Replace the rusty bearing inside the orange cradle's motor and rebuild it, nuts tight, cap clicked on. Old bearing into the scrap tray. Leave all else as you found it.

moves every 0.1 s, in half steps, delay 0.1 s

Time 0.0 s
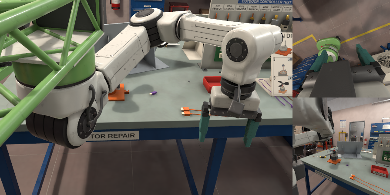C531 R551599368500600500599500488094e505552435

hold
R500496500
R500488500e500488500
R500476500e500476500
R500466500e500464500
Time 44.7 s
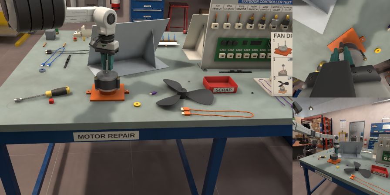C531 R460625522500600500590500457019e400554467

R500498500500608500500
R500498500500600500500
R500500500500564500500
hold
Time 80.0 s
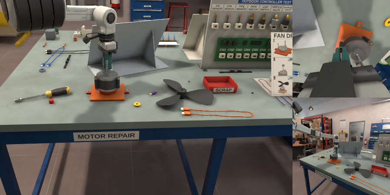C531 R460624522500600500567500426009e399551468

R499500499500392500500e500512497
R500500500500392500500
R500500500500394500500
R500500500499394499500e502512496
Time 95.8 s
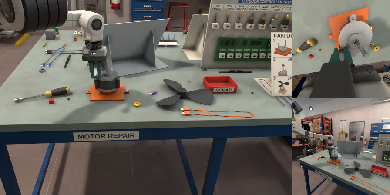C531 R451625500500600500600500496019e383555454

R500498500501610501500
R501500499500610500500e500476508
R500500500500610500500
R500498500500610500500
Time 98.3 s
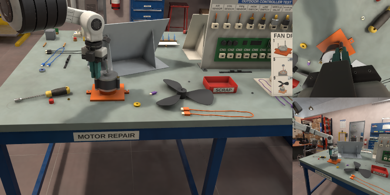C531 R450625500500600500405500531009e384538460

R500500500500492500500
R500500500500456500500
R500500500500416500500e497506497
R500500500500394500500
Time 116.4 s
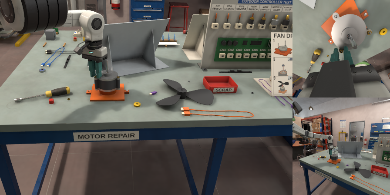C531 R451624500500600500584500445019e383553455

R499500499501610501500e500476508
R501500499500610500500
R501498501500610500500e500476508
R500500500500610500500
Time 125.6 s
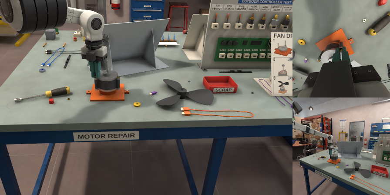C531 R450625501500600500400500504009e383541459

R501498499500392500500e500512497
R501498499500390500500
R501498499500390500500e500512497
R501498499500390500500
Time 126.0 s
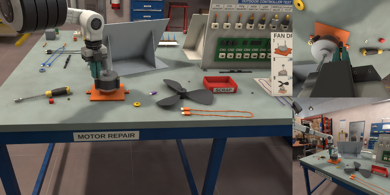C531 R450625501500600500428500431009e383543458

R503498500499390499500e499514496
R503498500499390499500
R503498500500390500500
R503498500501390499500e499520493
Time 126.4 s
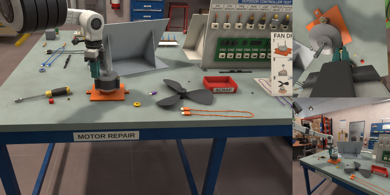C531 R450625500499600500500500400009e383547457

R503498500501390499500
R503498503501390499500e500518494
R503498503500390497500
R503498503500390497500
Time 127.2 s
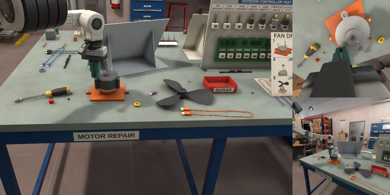C531 R450624500499600499600501504009e383557454

R501498504501390499500
R501498504501390499500e503528489
R500498503501390499500
R500498503501390499500e506530489
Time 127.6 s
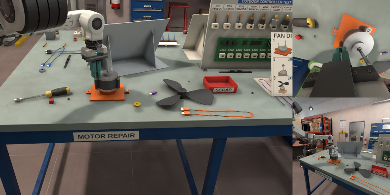C531 R451624500500600499574500567009e384561452

R500498503500390500500
R500498503500390500500e509532489
R500498503501396501510
R499498501501434501500
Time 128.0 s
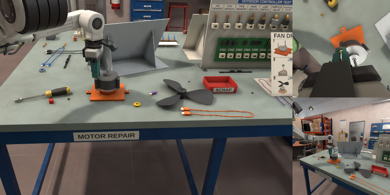C531 R451624500500600500494500600009e386570449

R499498501501474499500
hold
hold
hold
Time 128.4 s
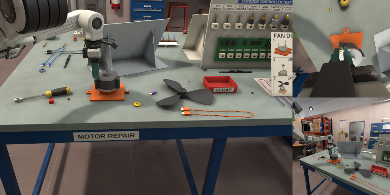C531 R450624501501600500483500599019e386571448

R500500500500508500500
R500500500500546500500e494478508
R500500500501586501500
R500498500501606501500
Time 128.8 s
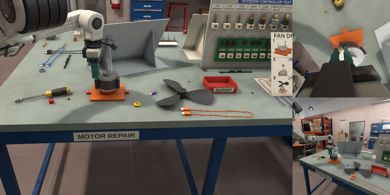C531 R450624501500600500515500599019e385567450

R501498499500610500500e491466514
R501498499500610500500
R500500500500610500500
R501500499500610500500e497470511
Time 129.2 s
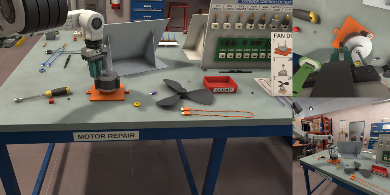C531 R451624501500600500581500558019e383561452

R500498500500610500500
R500498500500610500500e497468511
R500500500500610500500
R500500500501610501500e497472508
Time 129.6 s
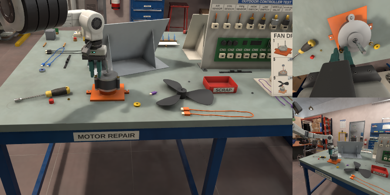C531 R451624501500600500598500482019e383555455

R500500497500610500500
R500498500500610500500e497472508
R500500500500610500500
R500498500501610499500
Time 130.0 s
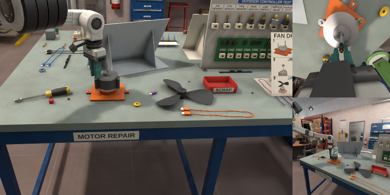C531 R451624501500600500555500416019e383550456

R500498497500610500500e500478506
R500498500501610501500
R500500500501610501500
R500500500500610500500e500482506
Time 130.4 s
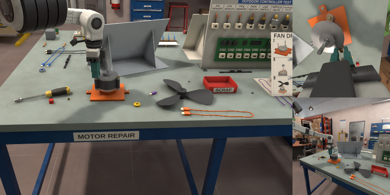C531 R451624501500600500487500401019e383546457

R500498500500610500500
R500500500500610500500e503484506
R500500500501610499500
R500498500500610500500e503482506
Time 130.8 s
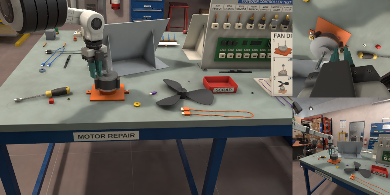C531 R451624501500600500414500449019e383542459

R500500497500610500500
R500498500500610500500
R500498500500602500500e500486503
R500500500500566500500
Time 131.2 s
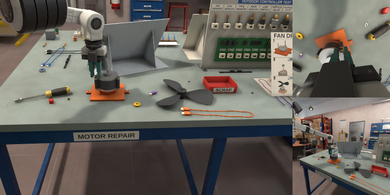C531 R450624501500600500403500524019e384539460

R500500500500526500500
hold
hold
R500500500500498500481
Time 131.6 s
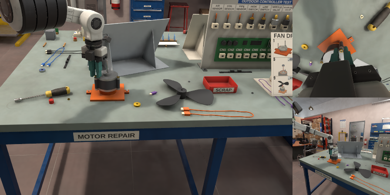C531 R451624501500600500406500535019e384539460

hold
hold
hold
hold
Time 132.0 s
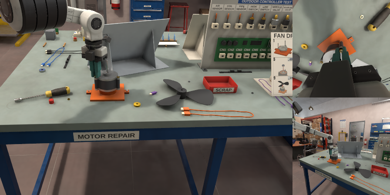C531 R451624501500600500406500535009e384539460

hold
R500498500500494500500
R500498500500458500500
R500498500500418500500e496506496
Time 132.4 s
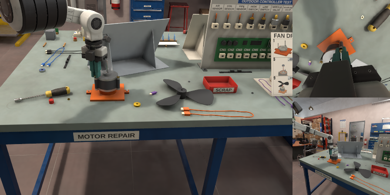C531 R451624501500600500403500523009e384540460

R501498499500398500500
R501498499500394500500e494510494
R501498499500392500500
R501498499500392500500e499514496
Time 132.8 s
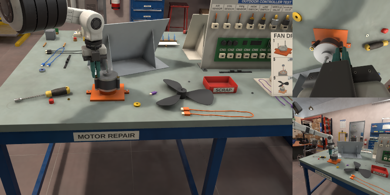C531 R450624501500600500414500449009e383542459

R501498499499394499500
R503498500499394499500e499514496
R503498500500394500500
R503498500500394500500e499514496
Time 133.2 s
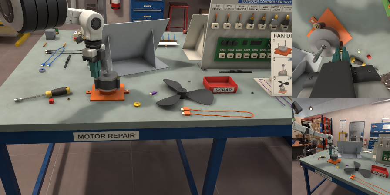C531 R450624500500600500474500403009e383545458

R503498500501394499500
R504498502501392499500e499520493
R504498502501392499500
R503498503501394499500e500518494
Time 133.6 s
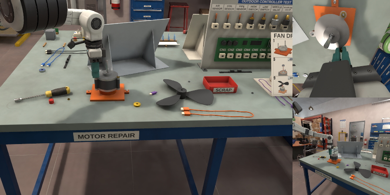C531 R450624500499600500550500414009e382549456

R503498503500394497500
R503498503500394497500e499518493
R503498503501394499500
R503498503501394499500
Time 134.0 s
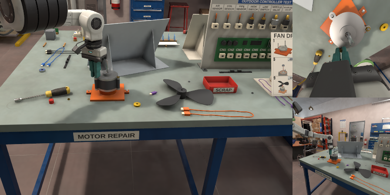C531 R450624500500600500596500473009e382553455

R501498504501392499500e503526492
R501498504501392499500
R501498504500394500500
R500498503500400500500e503524492
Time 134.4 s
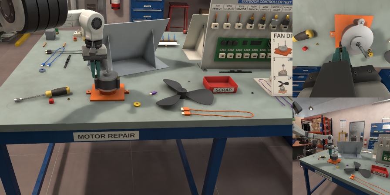C531 R451624500500600500592500540009e383558453

R500498503501436499500
R500500503503476500500
hold
hold
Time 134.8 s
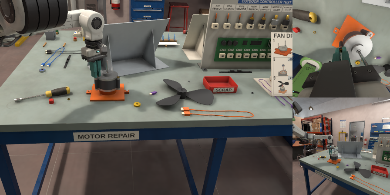C531 R451624500500600500570500572009e383561452

R500480503
R501462501
R511456495500502500500
R527464485500504500500
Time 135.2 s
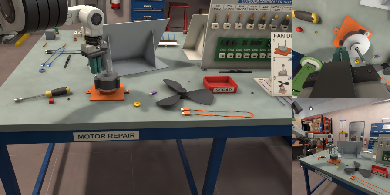C531 R451618500500600501570499571009e383559453

R552478473500506500500
R571494465500506500500e536502529
R584510458499508501500e547508535
R587520455499508499500e556518532
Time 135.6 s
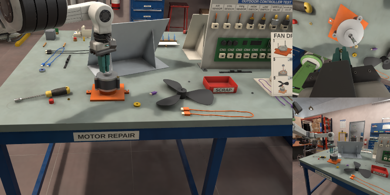C531 R463616494500600501573500569009e387559457

R587530455499508499500e557526528
R587534455500508500500e564528527
R586538457500508500500e567530524
R584542458501508499500e569530520
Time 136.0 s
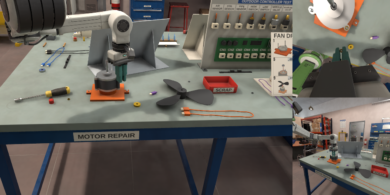C531 R481622485500600500577500564009e400563463

R581546461501508499500e568532516
R579550461500506500500e569532511
R571556465500506500500e566534506
R561558469500506500500e558532500
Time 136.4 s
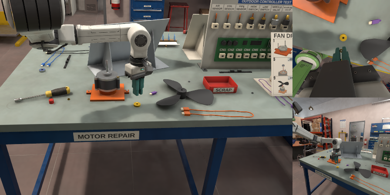C531 R500634476499600500580500560009e418571467

R544556477e541530494
R526550486501502499500e526524492
R513542493
R506532497
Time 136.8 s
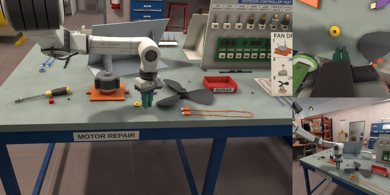C531 R507645473500600501581500558009e425577466

R500522500
R499516501
hold
hold
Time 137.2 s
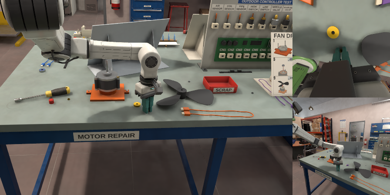C531 R507649473500600501581500558009e425579465

hold
R500500500500500500510
hold
hold
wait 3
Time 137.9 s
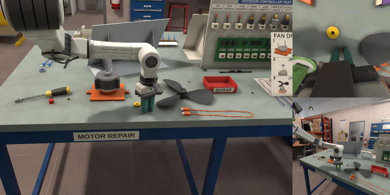C531 R507649473500600501581500558019e425579465

R500490497
R499474499
R494454506500502500500
R484440515500508500500e481464518
R470432529500514500500e468454519
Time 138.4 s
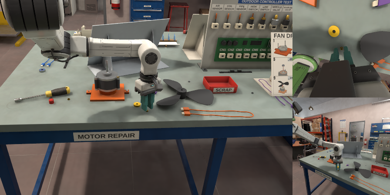C531 R506644473500600501582500558019e424577466

R454430541500520500500e456450515
R444434551500526500500e449448510
R438440557499528501500
R437446558499530501500
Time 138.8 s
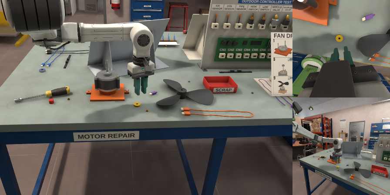C531 R496628483500600501590499543019e413564469

R434450561500530500500
R434458561500530500500
R437468558500530500500e459460495
R445484550500526500500
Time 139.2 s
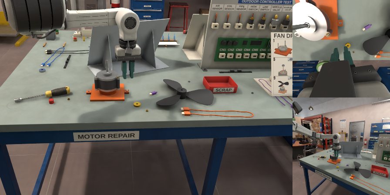C531 R482618495500600500597500523019e403555468

R455502540500520500500
R473516526500512500500
R487520512501506501500
R497516503
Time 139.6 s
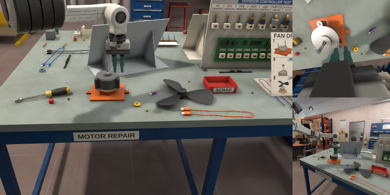C531 R474619503501600500599500510019e400555467

hold
hold
hold
R501510499
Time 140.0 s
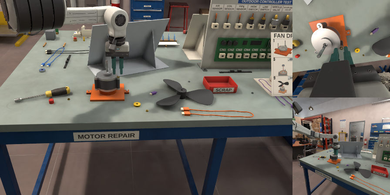C531 R474621503500600500600500509019e400555467

R501520499
R501522499
R500518500
hold
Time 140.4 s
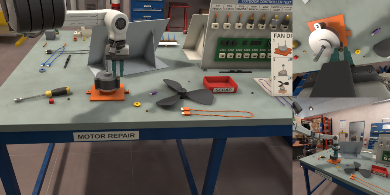C531 R474625503500600500600500509019e400558466

hold
hold
R499500499500500500481
hold
hold
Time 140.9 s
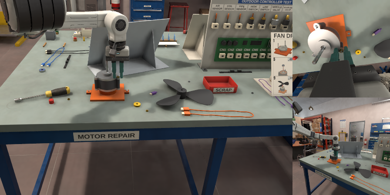C531 R474625503500600500600500509019e400558466

hold
hold
hold
hold
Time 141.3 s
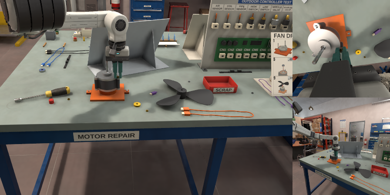C531 R474625503500600500600500509009e400558466

hold
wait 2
R501498499500456500500e501506499
R501498499499414499500
R501498499499396499500e503524492
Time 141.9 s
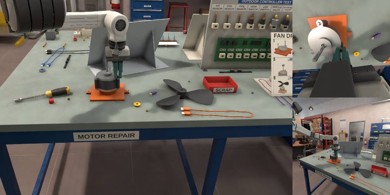C531 R474625503500600500592500539009e400560465

R500498500499394499500
R500498500500394500500e504524490
R500498500500394500500
R501498499500394500500e507526490
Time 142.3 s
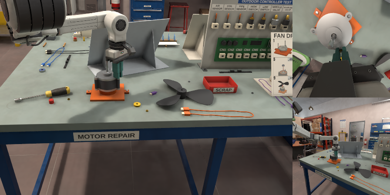C531 R474625503500600500548500588009e401564464

R501498499499402499510
R500498500499438499500
R500498500500476500500
hold
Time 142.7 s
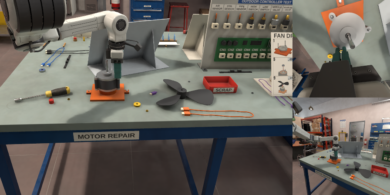C531 R474625503500600500492500600009e402569461

hold
hold
R501500499500508500500
R501500499500544500500e496484507
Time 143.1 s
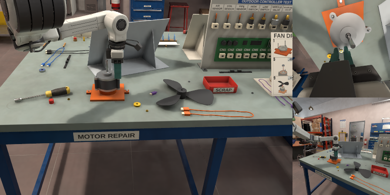C531 R474625503500600500494500600019e402569462

R500500500500584500500
R500498500500606500500e493468513
R500500500500610500500
R500500500500610500500e494470511
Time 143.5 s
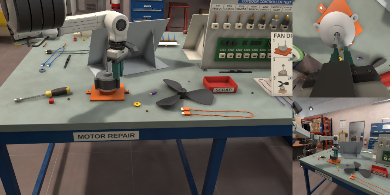C531 R474625503500600500560500580019e401563464

R500500500500610500500
R500498500500610500500e496472510
R501498499499610499500
R500498500500610500500e497474508
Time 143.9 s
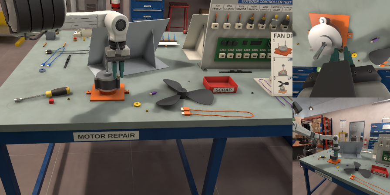C531 R474625503500600500599500513019e400558466

R500500500500610500500
R500500500500610500500e500476508
R499500499500610500500
R499498499500610500500e497476506
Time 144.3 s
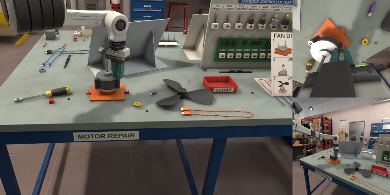C531 R474625503500600500578500437019e400553468

R501498499500610500500
R501500501501610499500
R500500500500610500500e500480506
R499498499500610500500
